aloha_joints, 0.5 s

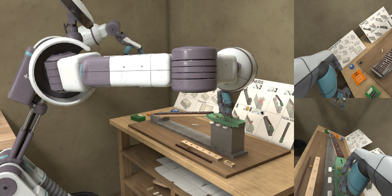R joints 126 58 -104 100 121 -50 -45, 724 -205 187, 1 7 -100, 27 96 7, 0, tips 24 42 133, 28 70 135, 9 55 81. L joints 113 97 -66 121 85 -72 26, 561 517 352, 1 0 -100, -100 0 -1, 42, tips 22 -16 147, 21 -101 148, 9 -55 93. Torso joints 427. Base. Camera -19 -1274 566, 33 92 -23, 94 -35 -4
[1.971, 1.696, -1.147, 2.116, 1.480, -1.259, 0.456, 0.35, 0.022, -0.016, 0.147, 0.021, -0.101, 0.148, 0.009, -0.055, 0.093, 2.198, 1.010, -1.813, 1.741, 2.111, -0.870, -0.783, 0.00, 0.024, 0.042, 0.133, 0.028, 0.070, 0.135, 0.009, 0.055, 0.081, 0.427, 0.000, 0.000, 0.000]

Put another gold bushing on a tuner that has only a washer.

[1.970, 1.696, -1.147, 2.116, 1.480, -1.259, 0.456, 0.35, 0.021, -0.016, 0.147, 0.021, -0.101, 0.148, 0.009, -0.055, 0.092, 2.190, 1.009, -1.812, 1.738, 2.110, -0.867, -0.787, 0.00, 0.025, 0.046, 0.132, 0.028, 0.066, 0.134, 0.009, 0.055, 0.081, 0.427, 0.000, 0.000, 0.000]
